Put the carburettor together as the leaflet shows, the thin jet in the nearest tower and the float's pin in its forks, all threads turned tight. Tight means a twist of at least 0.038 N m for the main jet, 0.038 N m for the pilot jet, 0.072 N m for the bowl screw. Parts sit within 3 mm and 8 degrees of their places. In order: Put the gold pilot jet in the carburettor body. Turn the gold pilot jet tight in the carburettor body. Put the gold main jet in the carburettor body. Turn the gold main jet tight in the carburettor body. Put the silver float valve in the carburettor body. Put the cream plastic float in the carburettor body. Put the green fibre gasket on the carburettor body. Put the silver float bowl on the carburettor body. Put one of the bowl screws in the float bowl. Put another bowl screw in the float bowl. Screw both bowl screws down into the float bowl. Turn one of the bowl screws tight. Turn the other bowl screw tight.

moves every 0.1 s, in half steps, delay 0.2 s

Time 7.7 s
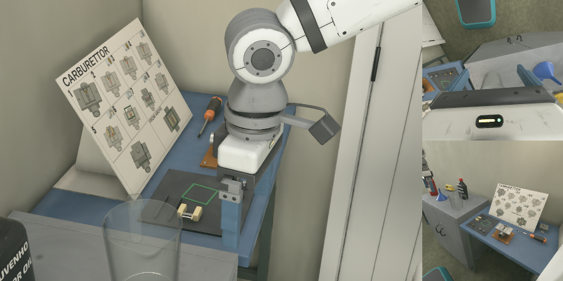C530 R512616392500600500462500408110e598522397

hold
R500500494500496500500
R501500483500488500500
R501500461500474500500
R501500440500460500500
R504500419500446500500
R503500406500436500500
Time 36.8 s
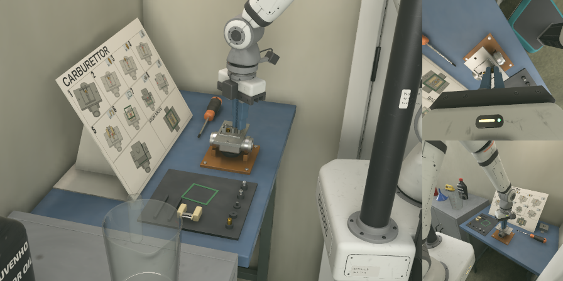C530 R517659535500600500548500412006e574533503

R500500500498620499500
R500500500499620502500
R500500500500622500500
R500500500500622500500
R500500500500620500500
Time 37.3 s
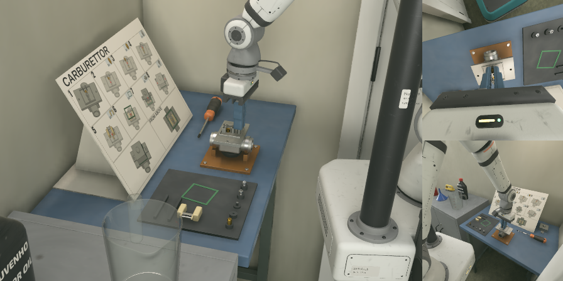C530 R517659535500600500433500425006e574533503

R500500500499620502500
R500500500499622502500
R500500500500622500500
R500500500500620500500
R500500500499620502500
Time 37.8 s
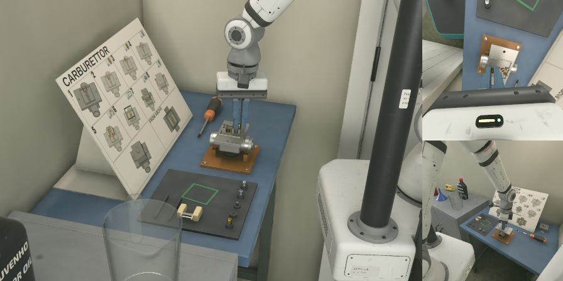C530 R517659535500600500401500515006e574533504

R500500500499622502500
R500500500500620500500
R500500500500606500500
R500500500500588500510
R500500500500552500508
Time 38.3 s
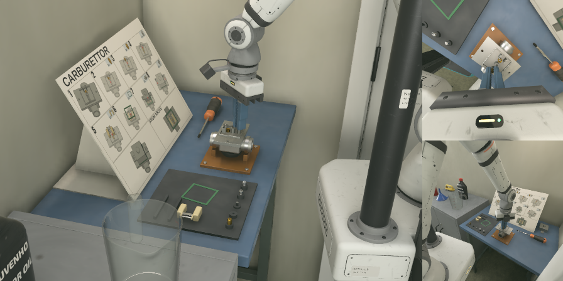C530 R517660535500600500473500596006e574533504

hold
hold
R500500500500500500500
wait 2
R500492500500470500500
R500486500500436500500
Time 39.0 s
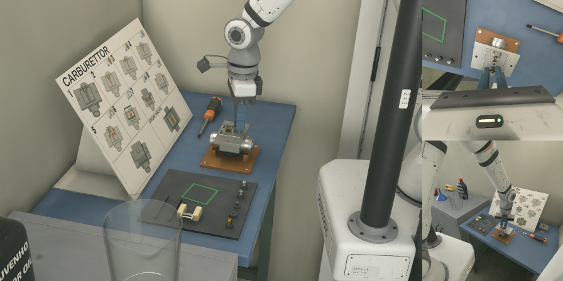C530 R517660535500600500488500599014e574533504

R500484500500408500500
R500486500500390500500
R500492500500382500500
R500496500500380500486
R503500499500378500500
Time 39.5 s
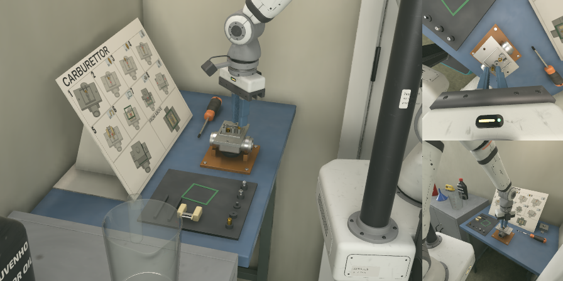C530 R517656535500600500419500558014e576532502

R503500499500378500500
R504500502500380500500
R503500503500380500500
R502500505500378500500
R500500504501378498500
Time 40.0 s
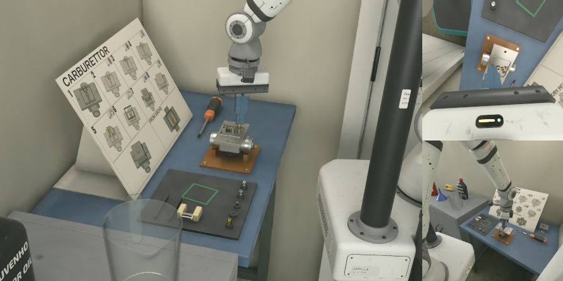C530 R518656536500600500407500463000e576532503

R498500506503380499500
R496500505500380500500
R495498502500378500500
R496500500500378500500
R494500498500378500500
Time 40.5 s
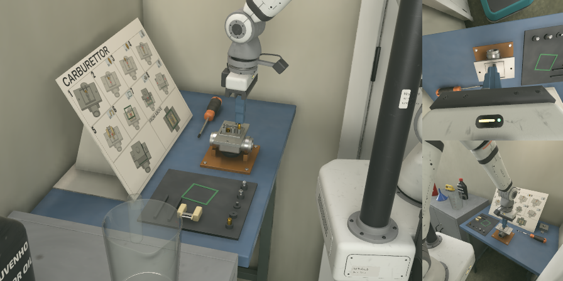C530 R518656537500600500492500400000e575532503

R494500498500380500500
R495500496502380501500
R498500495502380501500
R499500493500378500500
R498500495500382500500
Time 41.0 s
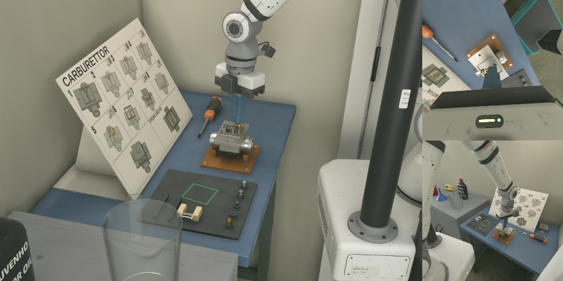C530 R516656536500600500585500448000e575532503

R500500496500398500500
R502500496500420500500
R502504496500454500500
R500508500
R500512500
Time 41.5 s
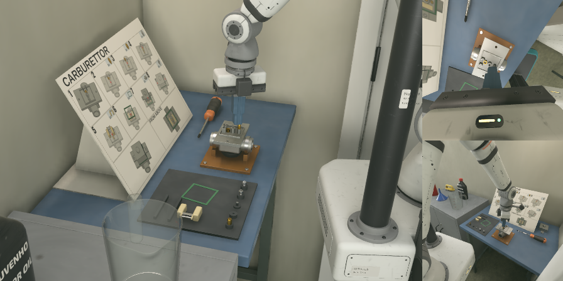C530 R516656535500600500594500535000e575532503

R500514500
hold
hold
R499516502500530500500
R498518504500564500500
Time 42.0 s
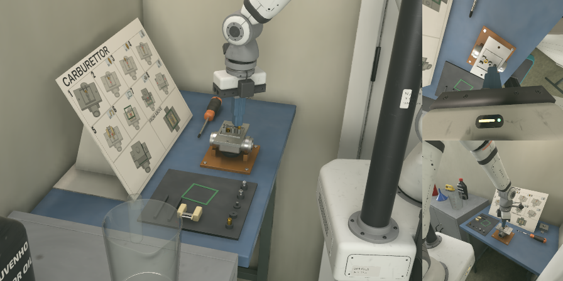C530 R516657535500600500593500537000e574533503

R500518504498594499500
R501518507498612499500
R502518505500620500500
R504518506500622500500
R505518504500624500500
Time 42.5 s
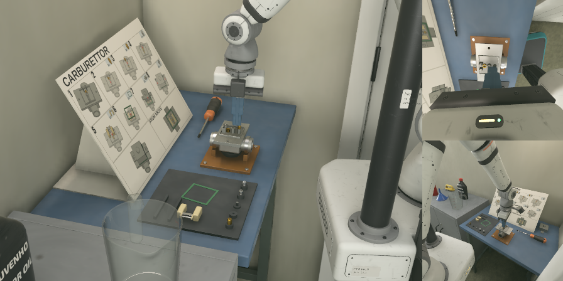C530 R516657536500600500590500457000e574533503

R506518502498624499500
R507518503498624499500
R506518500500624500500
R507518499500624500500
R507518499500624500500
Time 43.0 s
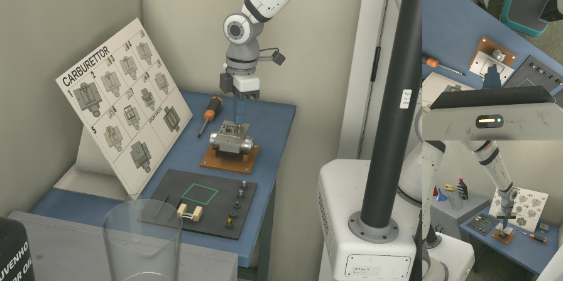C530 R517657537500600500513500401000e575533504

R506518496498624499500
R504518495498622499500
R505518493498622499500
R503518493498624499500
R501518492498624499500
